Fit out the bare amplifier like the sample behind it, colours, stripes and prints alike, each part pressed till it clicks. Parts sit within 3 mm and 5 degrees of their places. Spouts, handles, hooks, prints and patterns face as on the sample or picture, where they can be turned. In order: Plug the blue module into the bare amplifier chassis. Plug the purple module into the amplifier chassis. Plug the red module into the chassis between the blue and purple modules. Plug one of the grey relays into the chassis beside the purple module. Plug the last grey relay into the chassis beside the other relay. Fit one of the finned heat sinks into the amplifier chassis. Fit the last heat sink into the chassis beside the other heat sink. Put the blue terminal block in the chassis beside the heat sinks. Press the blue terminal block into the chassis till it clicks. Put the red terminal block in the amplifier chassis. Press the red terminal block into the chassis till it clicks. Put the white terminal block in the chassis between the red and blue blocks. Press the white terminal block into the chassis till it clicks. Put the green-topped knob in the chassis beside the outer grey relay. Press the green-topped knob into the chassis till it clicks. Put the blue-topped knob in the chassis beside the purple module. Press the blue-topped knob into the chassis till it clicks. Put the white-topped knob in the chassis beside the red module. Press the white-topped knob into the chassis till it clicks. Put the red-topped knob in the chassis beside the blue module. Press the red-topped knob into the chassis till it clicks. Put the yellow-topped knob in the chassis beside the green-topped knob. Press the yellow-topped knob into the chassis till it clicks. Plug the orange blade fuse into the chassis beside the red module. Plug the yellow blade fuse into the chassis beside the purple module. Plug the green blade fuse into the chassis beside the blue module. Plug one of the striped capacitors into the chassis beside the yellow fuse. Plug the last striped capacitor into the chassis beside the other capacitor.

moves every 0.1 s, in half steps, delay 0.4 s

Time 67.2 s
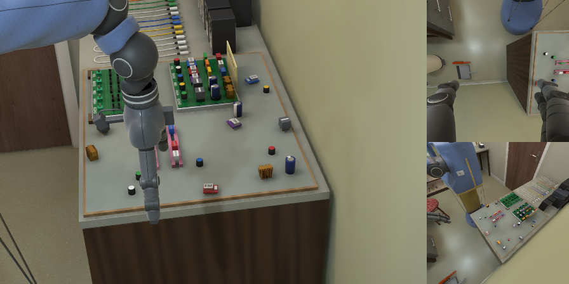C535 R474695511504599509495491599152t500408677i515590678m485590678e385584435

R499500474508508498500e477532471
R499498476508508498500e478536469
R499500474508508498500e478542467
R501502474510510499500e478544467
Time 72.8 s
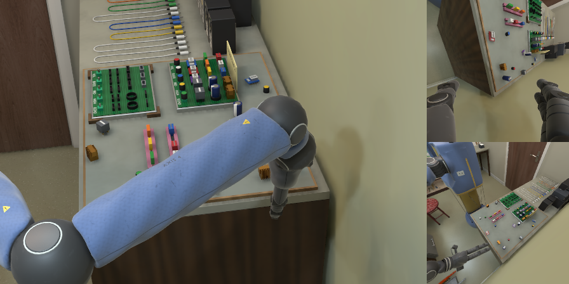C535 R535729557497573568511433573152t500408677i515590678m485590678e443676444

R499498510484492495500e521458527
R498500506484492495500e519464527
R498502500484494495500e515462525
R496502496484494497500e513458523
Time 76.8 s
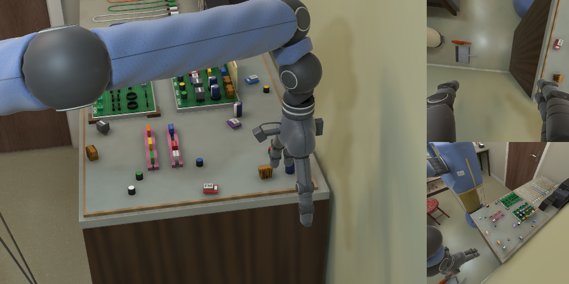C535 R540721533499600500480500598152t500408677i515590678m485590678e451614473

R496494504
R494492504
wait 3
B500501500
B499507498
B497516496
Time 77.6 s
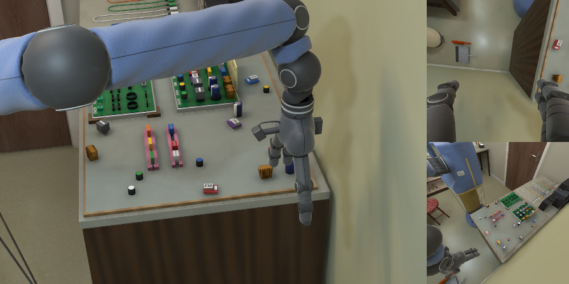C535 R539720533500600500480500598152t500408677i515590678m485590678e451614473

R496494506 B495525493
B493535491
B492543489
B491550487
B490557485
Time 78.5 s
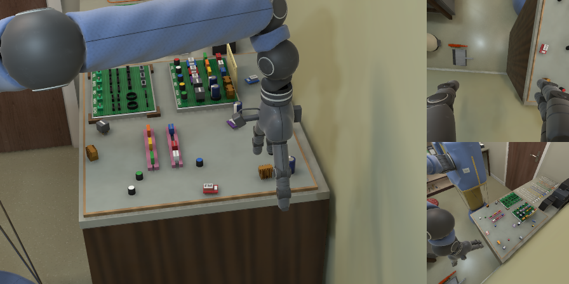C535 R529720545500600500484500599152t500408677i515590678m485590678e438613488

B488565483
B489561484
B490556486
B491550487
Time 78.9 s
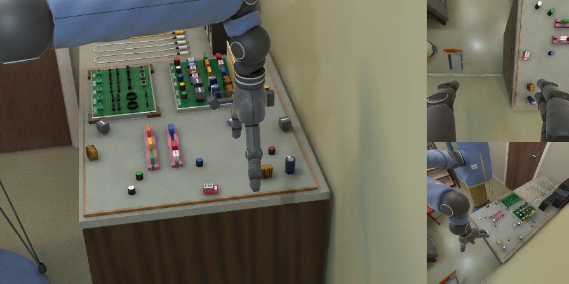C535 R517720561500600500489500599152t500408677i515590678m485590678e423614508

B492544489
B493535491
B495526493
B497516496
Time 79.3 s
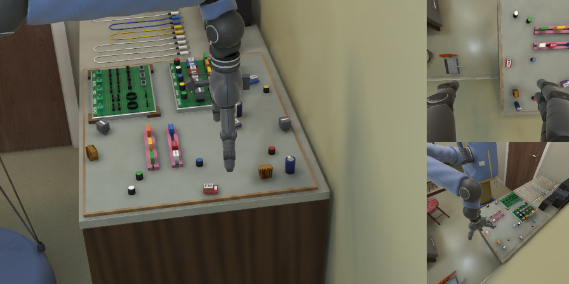C535 R505720577500600500494500600152t500408677i515590678m485590678e409614529

B499507499
hold
hold
hold
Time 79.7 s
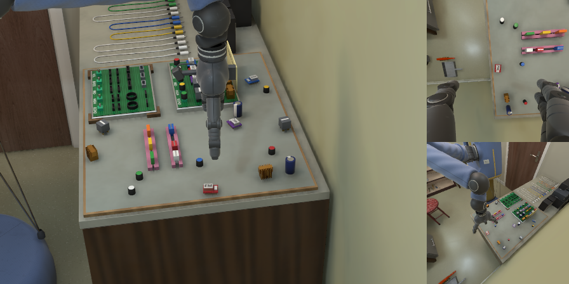C535 R499720586500600500497500600152t500408677i515590678m485590678e401614541

hold
hold
hold
hold
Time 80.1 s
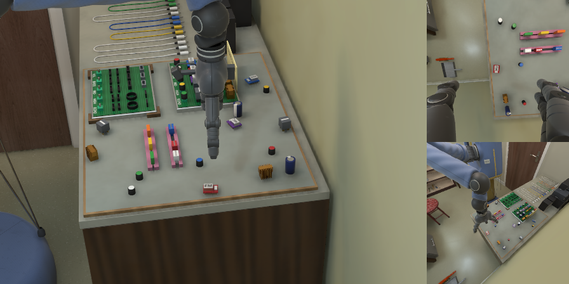C535 R499721587499600500497500600152t500408677i515590678m485590678e401614543

R500496506t500504500i500496500m500496500
R501496516500498500500t500512500i500488500m500488500
R504496536500496500500
R509496557500496500500t500510499i500490499m500490499
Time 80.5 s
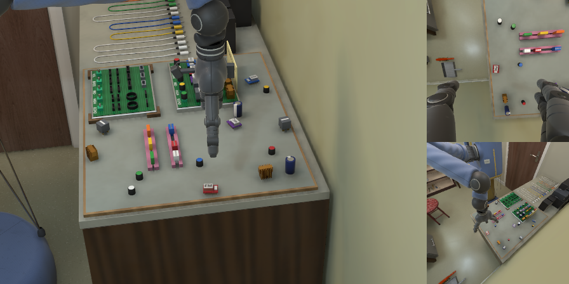C535 R499720588500600500497500600152t500408677i515590678m485590678e401614543

R512498573500494500500t500508499i500490499m500490499
R514498579500492500500t500507500i500489500m500489500e535498550
R516496581500492500500t500506500i500488500m500488500
R516496581500492498500t500506500i500487500m500487500
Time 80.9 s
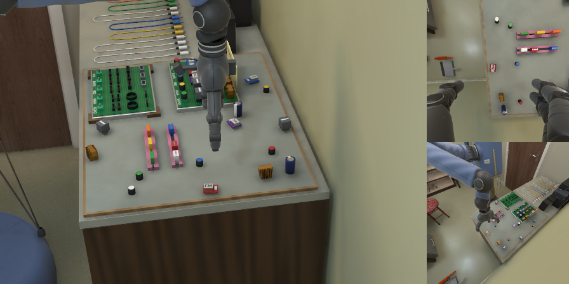C535 R500720593499600500495500600137t500419677i515579679m485579679e403614545

R516498581500492498500t500507500i500488500m500488500
R516496581500492500500t500508500i500488500m500488500
R516496583500492500500t500508500i500488500m500488500e535500564
R516498581500494498500t500509500i500488500m500488500e531500562
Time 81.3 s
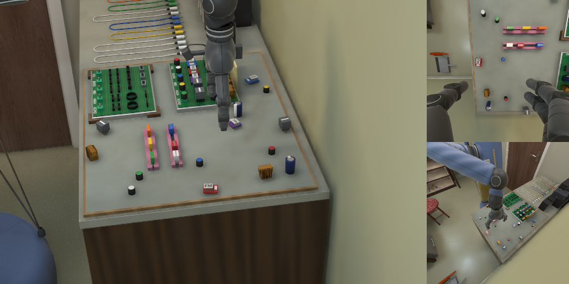C535 R504720610499600500490500599115t500428677i515565678m485565678e410612555

R516496581500494498500t500509500i500488500m500488500
R514496581500492500500t500510500i500488500m500488500
R516496581500492500500t500510500i500488500m500488500
R516498583500492498500t500511500i500488500m500488500e527504567
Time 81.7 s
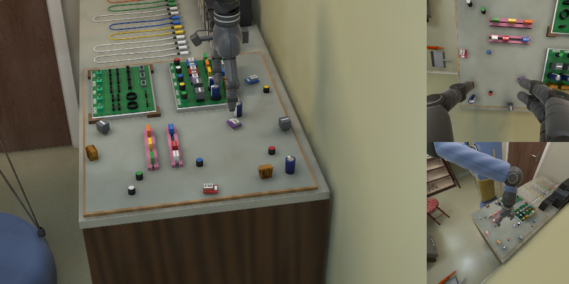C535 R508720628499600500484500599091t500437677i515550678m485550678e417612568

R516498583502492498500t500512500i500488500m500488500e520488575
R514496581502492500500t500512500i500495500m500495500e518486581
R516496581500492498500t500512500i500495500m500495500e520500579
R516498581500492498500t500512500i500496500m500496500e522512575
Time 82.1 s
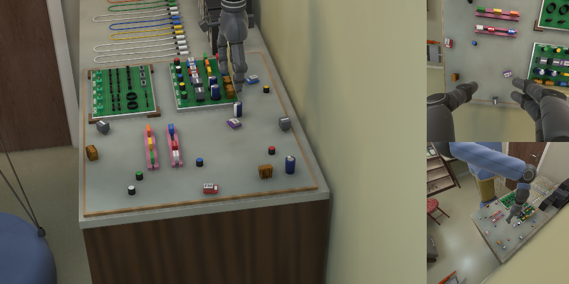C535 R512720645499600499478500598065t500449677i515536678m485536678e423613582

R516498581500492500500t500508500i500499500m500499500e522518577
R516498581500492498500t500510497i500491498m500491498e520516579
R516508583500492498500t500503500i500499500m500499500e518522579
R516520581500494498500t500509497i500494498m500494498e520532581
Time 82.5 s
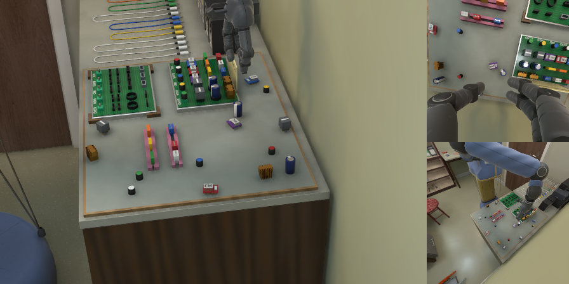C535 R516720663500600500472500596041t500464677i515528678m485528678e427610599

R516542581500494498500t500518494i500487496m500487496e522544581
R516560581500492498500t500500501i500503501m500503501
R516566581500492500500i500506502m500506502
R514568581500492498500
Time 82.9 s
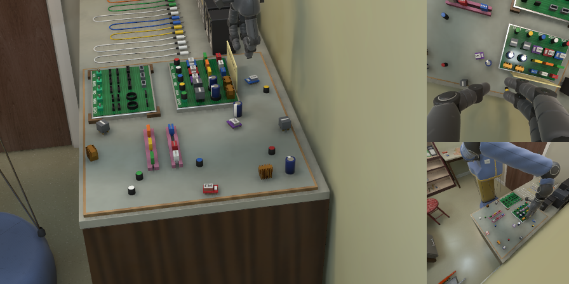C535 R520721681500600500467500594027t500473676i515523677m485523677e430612616

R512566575500492498500
R509558561502494498500
R506540540
R501520518500498498500
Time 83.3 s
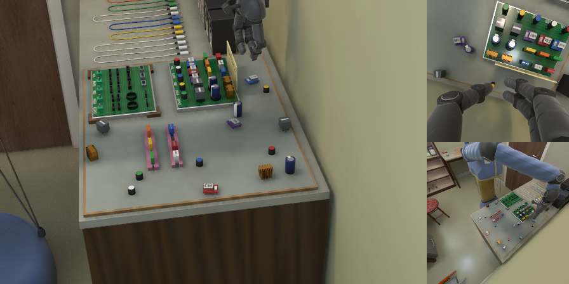C535 R524735699499600499462500592024t500476676i515523678m485523678e435622634

R500506506
hold
hold
hold
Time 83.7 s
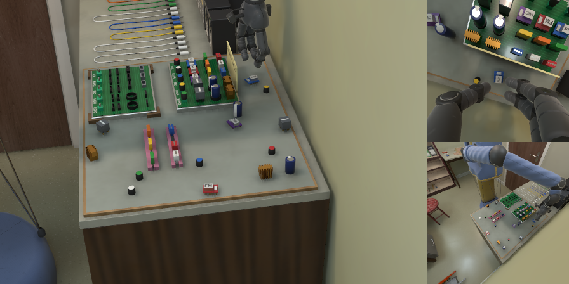C535 R526747710500600500458500591028t500474676i515524678m485524678e437634647

R496510502
R496522502
R496532502
R498534502
R496536502
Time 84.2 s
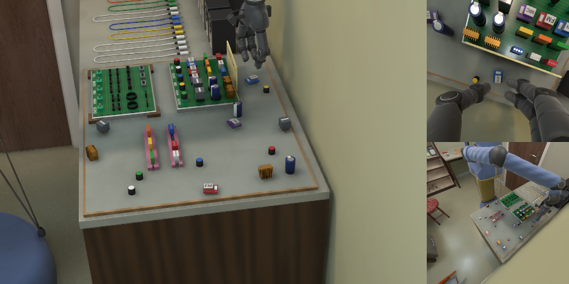C535 R527747710500600500458500591028t500474676i515524678m485524678e437635649

R496534502
R496526502
R498518502
R498508502
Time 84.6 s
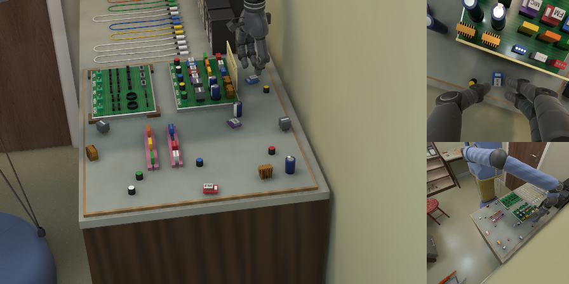C535 R526754711500600500458500591028t500474676i515524678m485524678e438639649

hold
hold
Rt500504500i500496500m500496500
Rt500505500
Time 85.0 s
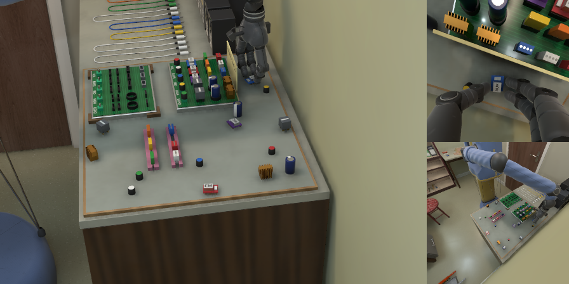C535 R526761711500600500458500591028t500474676i515524678m485524678e438643648

Ri500495500m500495500
Rt500505500i500495500m500495500
Rt500505500i500495500m500495500
Ri500495500m500495500
Rt500499500i500501500m500495500
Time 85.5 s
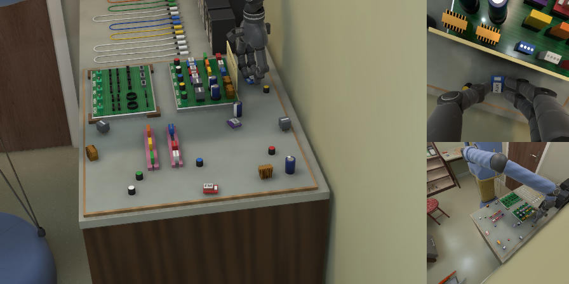C535 R526761711500600500458500591023t500477676i515522678m485522678e439643648

Rt500501500i500499500m500499500
Rt500505498i500497499m500498499
Rt500509497i500494498m500496498
R496498500t500510496i500493497m500494497
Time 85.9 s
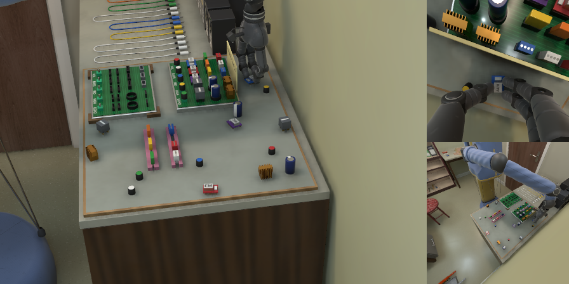C535 R526761711500600500458500591014t500481677i515518678m485518678e439643648

R496490500
R498476500i500493498m500493498
R498452502
R498432502
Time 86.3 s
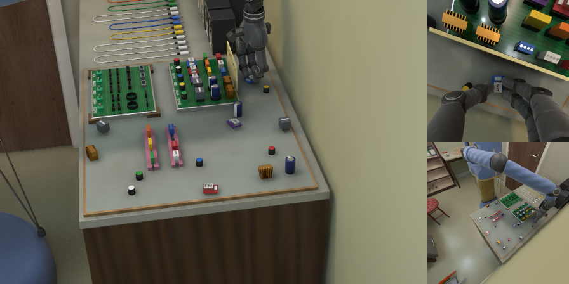C535 R526761711500600500458500591013t500482677i515517678m485517678e439643648

R498422500
R496422500
R488424501500496500500
R476432503500492500500
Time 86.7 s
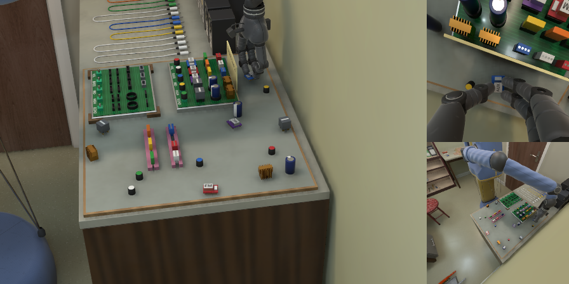C535 R526756711500600500458500591012t500483676i515517678m485517678e438640648

R450452505502484502500
R419474510502472502500e492456456
R395488511500464502500e489456441
R379496512502460502500e491462441
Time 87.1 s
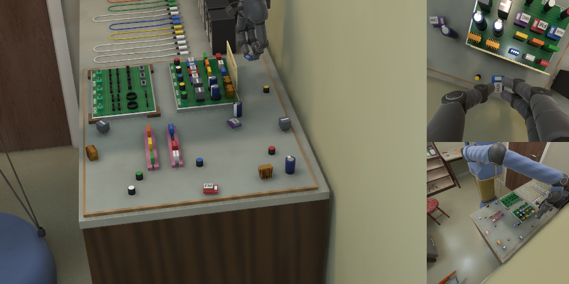C535 R525739711501600500457500590012t500483676i515517678m485516678e436630647

R377500516502458504500e489468447
R377498514502456504500e488470459
R377498516502456504500
R377498514502456504500
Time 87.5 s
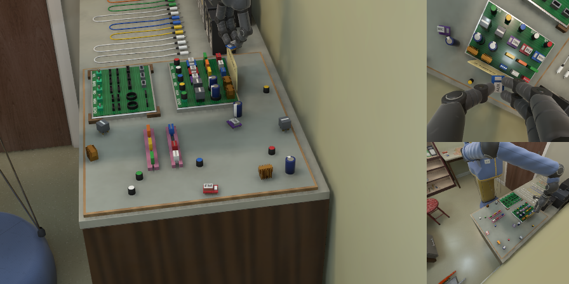C535 R510732712500600501440500580012t500483676i515517678m485516678e433618635

R377500514502456504500
R375502514500456506500e489478489
R375512514500456506500e492484500
R377524516500456504500e498496504
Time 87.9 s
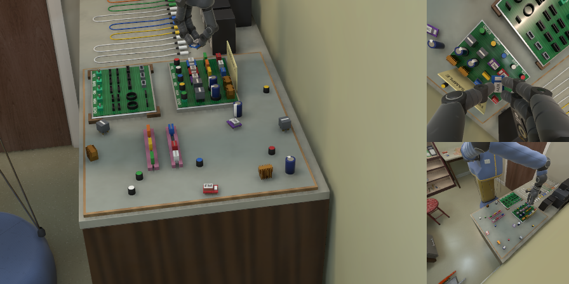C535 R483732715499600502417498556012t500483676i515517678m485516678e430610624

R377544516500458504500e507512510
R379562516500458506500e513524523
R391566512500462504500e515528529
R407560511500468504500e515530529
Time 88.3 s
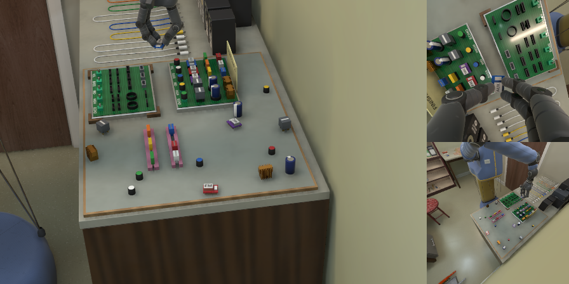C535 R456734717497600501404497526012t500483676i515517678m485516678e427604620

R436542507500478504500e511524521
R468522504500490502500
R488506503
hold
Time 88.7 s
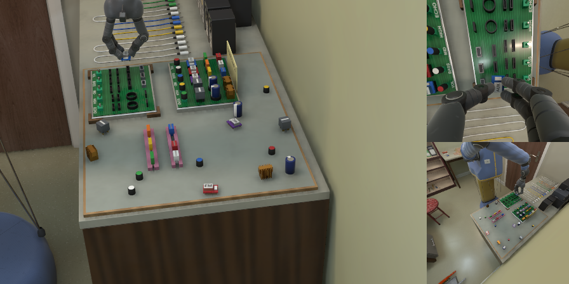C535 R430746720495600500400495495012t500483676i515517678m485516678e429607625

hold
R498498502500498500500
hold
R500500502500502500500
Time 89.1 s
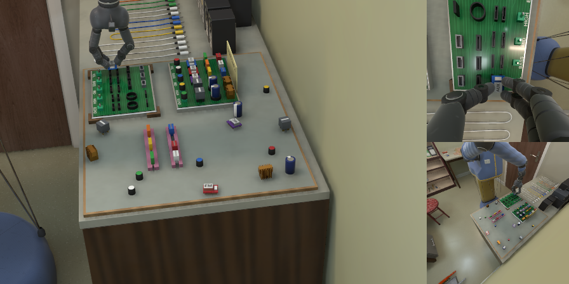C535 R421752721494600499401494485012t500483676i515517678m485516678e430610628

R502504504502504500500
R502506504502504500500
R500508502
R498506502
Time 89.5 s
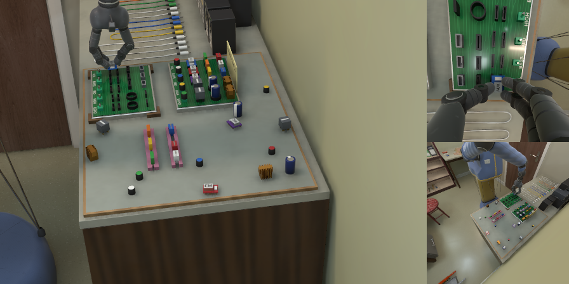C535 R421752721494600499401494484012t500483676i515517678m485516678e430610628

R498504502
R498504502
R498508502
R498512502500500502500
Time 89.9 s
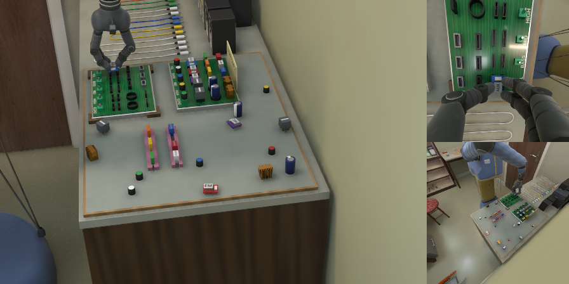C535 R422754721493600500401493486012t500483676i515517678m485516678e431612628

R500518502500500506500t500507498m500493497
R500524502498500508500
R500530502t500508498m500494498
R498532502500500504500
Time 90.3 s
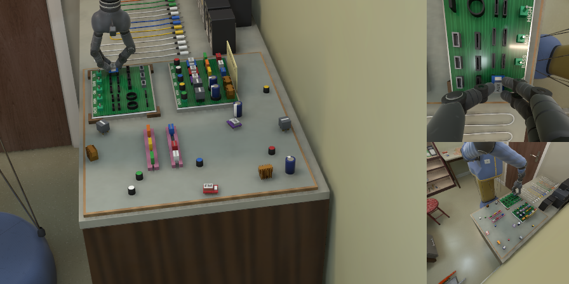C535 R422755721493600500401493486011t500483676i515517678m485516678e431613628

R498524502500500504500
R496518500
R494506500500500496500
R492498500502500492500
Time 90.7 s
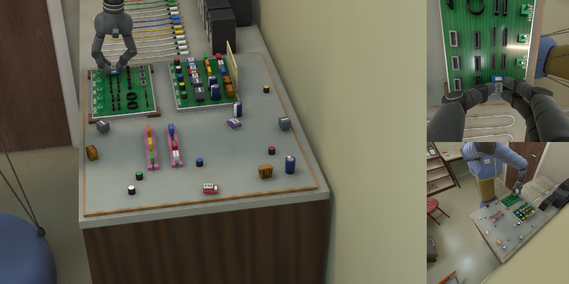C535 R422757721489599499402489487011t500484675i515518677m485517678e432615629

R492496500502500492500
R494494502500500494500
hold
hold
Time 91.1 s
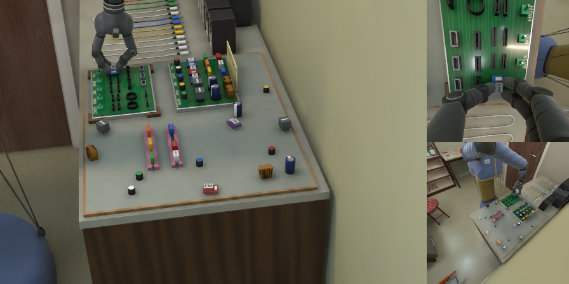C535 R422757721490600499401490487011t500484676i515518678m485518678e432616628

hold
Rt500504498i500497499m500497499
Rt500499500i500499500m500499500
Rt500498500i500501500m500502500
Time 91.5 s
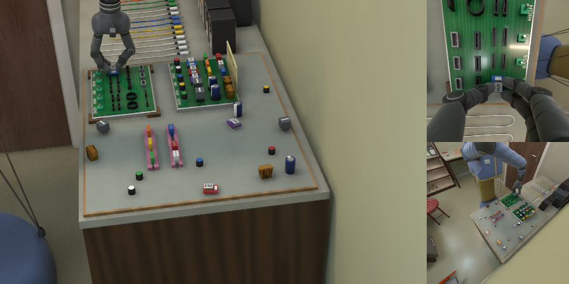C535 R422756721494600500401494487011t500483677i515517678m485517678e432614628

Rt500497500i500503500m500503500
Rt500497500i500504500m500504500
Rt500493500i500507500m500507500
hold
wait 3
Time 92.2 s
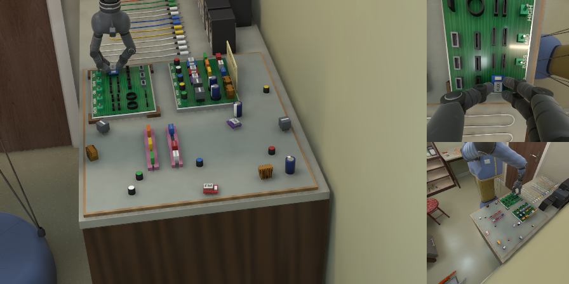C535 R422756721494600500401494487018t500480677i515520678m485520678e432614628

R498492502
R498484502e496488496
R502472498e492478492
R508458492500498500500
R525460481500496500500
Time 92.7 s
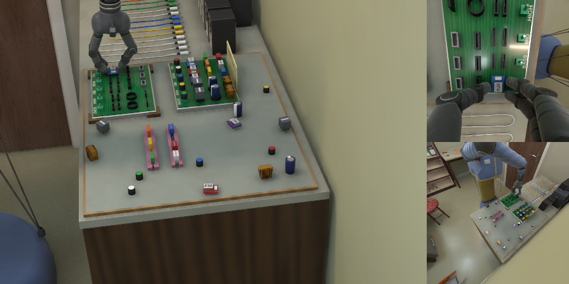C535 R422756721494600500401494487029t500474677i515525679m485525678e432614628

R550478463500494498500
R573494446500492498500
R588498434500490498500e493496446
R594498429500488498500e491494449
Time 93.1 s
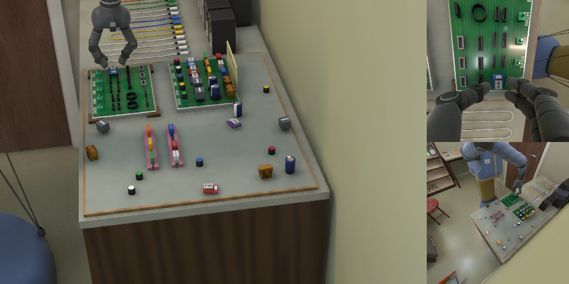C535 R423750721494600500401494486029t500474677i515525679m485525678e430609626

R594498429500488498500e493496452
R594498429500488496500
R594498429500488496500
R594498429498488496500
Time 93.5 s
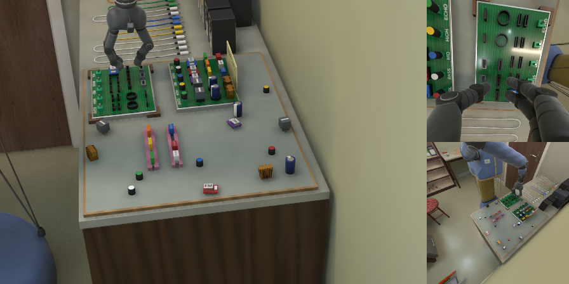C535 R438748709495600500402495480029t500474677i515525679m485525678e428607615

R594498429498488496500e502516466
R594496429500488496500e506532458
R594498429500488496500e506532462
R594498429500488496500e510544464
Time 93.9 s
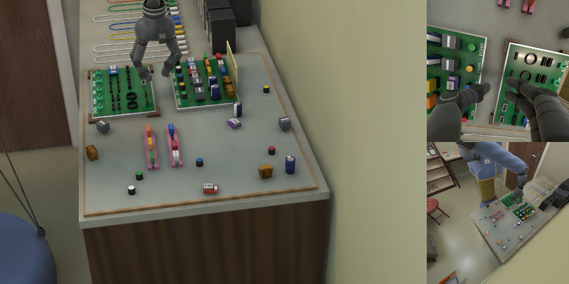C535 R460748693496600500405496471029t500474677i515525679m485525678e426606604

R594496431498488496500e512544471
R594498431500488496500e513550475
R590498433500488496500e513542487
R577506440498490496500e512532499
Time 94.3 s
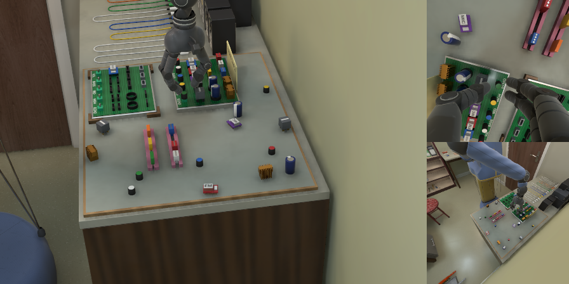C535 R481748676497600500408498462029t500474677i515525679m485525678e427611596

R556514459498492496500e514542497
R533518478e514548495
R513516491500498498500e510534497
R504506500
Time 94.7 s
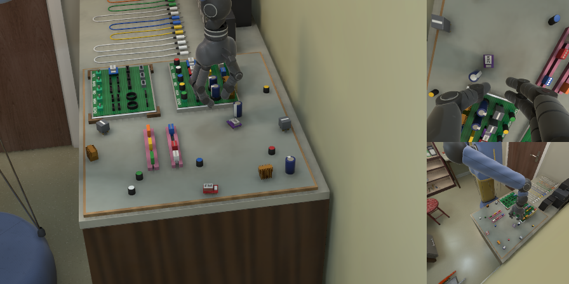C535 R502748660498600501412499453029t500474677i515525679m485525678e429620589

hold
hold
R496498504
hold
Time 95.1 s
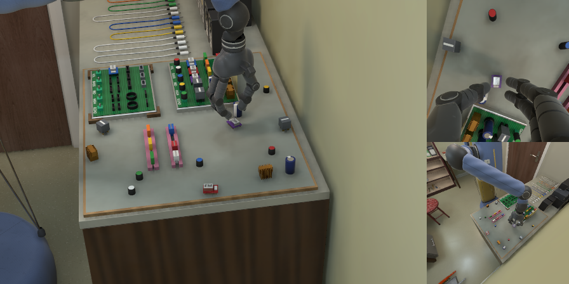C535 R511752653499600501414500450029t500474677i515525679m485525678e431627588

R498504502
R500514502
R500524502500502500500
R500530502
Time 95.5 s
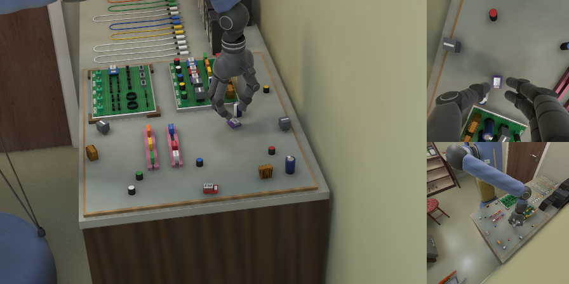C535 R511752653500600501414500449029t500474677i515525679m485525678e431627588

R500526502
R498520502
R498510502
R498502500
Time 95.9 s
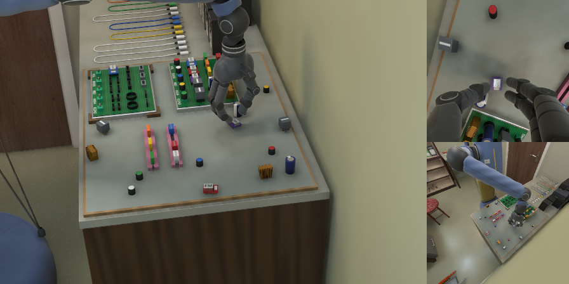C535 R511756653500600501413500450029t500474677i515525679m485525678e431629588

hold
hold
hold
Rt500505500i500494500m500494500
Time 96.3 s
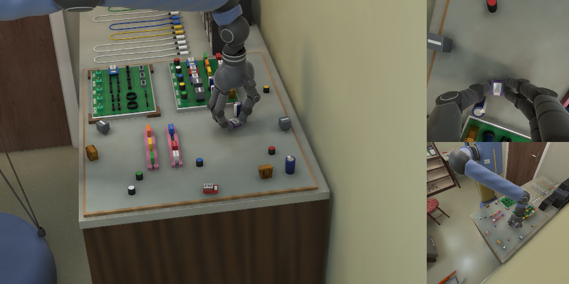C535 R512761653500600501413500450029t500474677i515525679m485525678e432633588

hold
Rt500505500i500494500m500494500
Rt500505500i500494500m500494500
Rt500505500i500494500m500494500
Rt500501500i500497500m500499500
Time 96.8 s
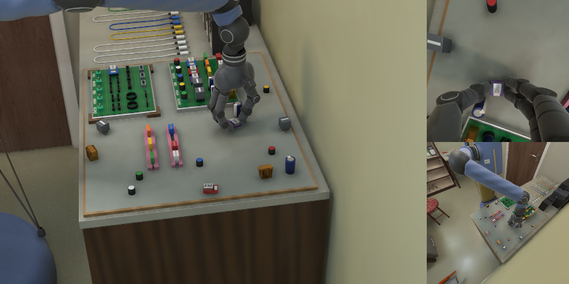C535 R512761653500600501413500450025t500476677i515523679m485523679e432633588

Rt500504498i500497498m500497498
Rt500506497i500496497m500496497
R498494504i500495498m500495498
R496484504t500507497i500494498m500494498
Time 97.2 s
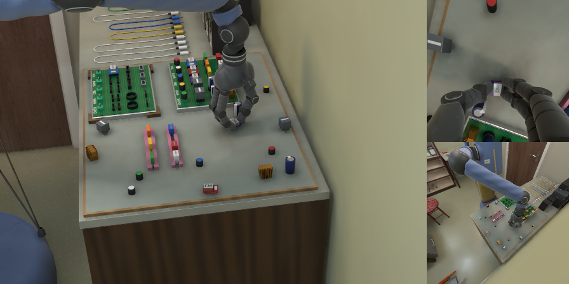C535 R512761653500600501413500450015t500480677i515517679m485517679e432633588

R486464507500490500500t500508497
R471442515498474502500i500493498m500493498
R451440527498454502500t500508497
R428456540500434502500
